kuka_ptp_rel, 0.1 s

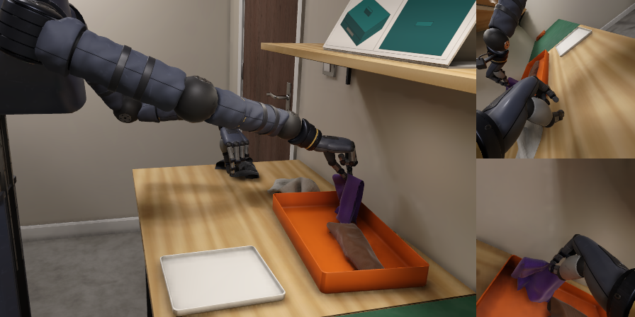R joints 67 5 -86 39 9 -40 81, 800 -78 134, 41 -4 -91, 91 -9 41, 0, tips 15 38 125, 17 51 126, 6 45 63, -10 43 56, -22 42 51. L joints 28 27 -25 80 79 -77 -69, 526 144 85, 2 -20 -98, -11 97 -20, 10, tips 15 -29 124, 15 -65 125, 6 -44 74, -10 -40 66, -22 -39 60. Torso joints 793. Base. Camera 265 -1173 520, 20 94 -28, 98 -20 2

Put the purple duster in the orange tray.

R: PTP_REL {A1 -0.44, A2 0.52, A3 -0.02, A4 1.22, A5 -0.74, A6 -0.63, A7 0.67}
R: GRIP(0.3)
L: GRIP(9.7)
